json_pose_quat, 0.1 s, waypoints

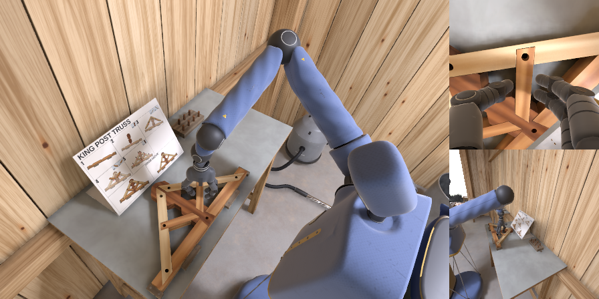R 586 44 50, 0 -1 -100, -75 -66 1, 38, tips 0 -31 176, 15 29 178, -15 29 178. Base. Camera 191 523 1024, 36 -56 -74, -78 -62 10
{"arm": {"position": [0.586, 0.044, 0.050], "rotation": [0.006, 0.911, -0.412, 0.004], "gripper": 0.038, "thumb": [0.000, -0.031, 0.176], "index": [0.015, 0.029, 0.178], "middle": [-0.015, 0.029, 0.178]}, "base": [0.000, 0.000, 0.000]}

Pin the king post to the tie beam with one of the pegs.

{"arm": {"position": [0.597, 0.033, 0.085], "rotation": [0.007, 0.910, -0.414, 0.000], "gripper": 0.029, "thumb": [0.000, -0.024, 0.176], "index": [0.015, 0.022, 0.178], "middle": [-0.015, 0.022, 0.178]}, "base": [0.000, 0.001, 0.000]}
